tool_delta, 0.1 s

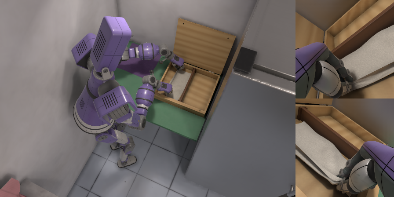R 108 1643 953, 12 99 11, 98 -10 -16, 0, tips 15 37 126, 24 51 126, 5 51 127, -10 43 56. L 197 1643 1143, 12 99 7, -94 9 32, 0, tips 15 -40 123, 24 -51 125, 7 -52 124, -10 -43 56. Base. Camera 1687, -2 88 48, 100 2 0

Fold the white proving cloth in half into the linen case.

R501490509500500500500t502519494i497492497m500490495r500500500 L500510509500500500501t502492497i498505498m499503499r500500500
